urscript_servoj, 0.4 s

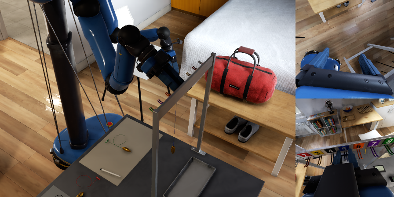R joints 64 48 113 24 -104 -9, 421 -721 516, 68 -51 -52, -60 -80 0, 23. L joints -26 10 101 0 -94 -136, 507 3 79, 27 -14 -95, 28 -94 21, 94. Torso joints 677. Base. Camera 286 -1546 1153, 4 76 -64, 100 -5 0
servoj([1.1213, 0.8328, 1.9728, 0.4141, -1.8131, -0.1541]) # right
rq_move(192) # right
servoj([-0.4623, 0.1739, 1.7705, -0.0003, -1.6346, -2.3656]) # left
rq_move(0) # left
set_torso([0.677])
set_base([0.000, 0.000, 0.0000])

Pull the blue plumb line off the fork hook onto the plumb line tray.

servoj([1.1513, 0.8124, 2.0571, 0.4476, -1.8739, -0.1356]) # right
rq_move(216) # right
set_base([0.000, 0.000, 0.0005])
